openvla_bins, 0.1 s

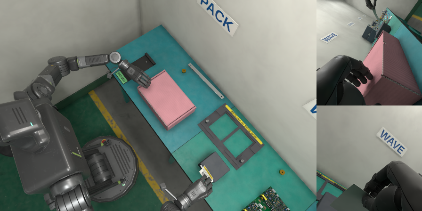R 215 338 999, 56 -14 81, 58 -63 -51, 0, tips 15 41 123, 21 52 125, 4 51 125, -12 48 121, -28 50 109. L -84 -130 1287, 58 38 72, -52 -50 69, 47, tips 15 -16 124, 21 -78 125, 4 -78 125, -12 -79 122, -27 -80 110. Base. Camera 1244, 1 -35 -94

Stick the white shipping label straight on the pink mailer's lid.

128 128 128 128 128 128 0 128 128 128 128 128 128 128 128 128 128 128 128 128 128 128 128 128 128 128 128 128 120 128 128 128 128 128 128 128 128 128 128 128 128 128 128 128 128 128 128
